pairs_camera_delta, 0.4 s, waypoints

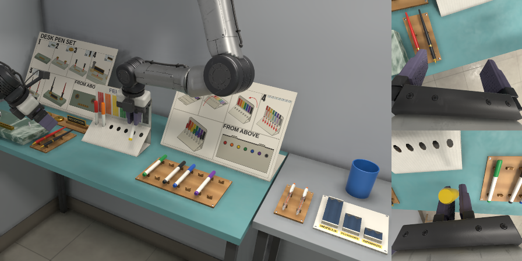R -199 -39 1212, -7 78 62, 95 24 -19, 12. L -474 -39 1168, 40 56 73, 64 40 -66, 94. Base. Camera 689, 7 -88 -46

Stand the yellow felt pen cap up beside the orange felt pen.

R: position x=-105 y=-45 z=+102 rotation rx=+27.5 ry=+2.9 rz=-9.1 grip=-12 | L: position x=+0 y=+0 z=+0
